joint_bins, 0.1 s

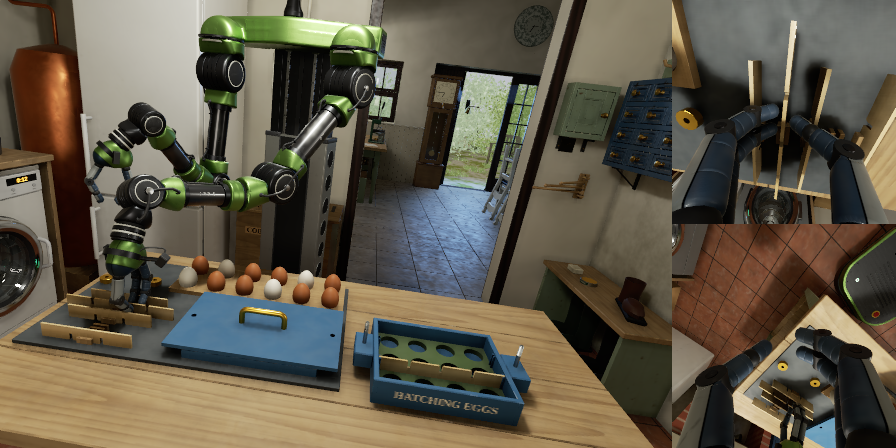R joints 5 1 137 -22 -93 -161, 467 -304 179, 11 -8 -99, -82 56 -14, 25, tips 0 -22 145, 12 20 146, -12 20 146. L joints -26 38 60 -22 -71 -138, 670 -37 41, -10 -3 -99, 97 23 -10, 12, tips 0 15 145, 12 -14 147, -12 -14 147. Torso joints 599. Base. Camera 1221 542 501, -91 -25 -32, -30 95 12

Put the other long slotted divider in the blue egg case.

128 128 128 128 128 128 51 128 128 128 128 128 128 128 128 128 128 129 126 128 129 128 6 128 128 128 128 128 128 128 128 128 128 128 128 128
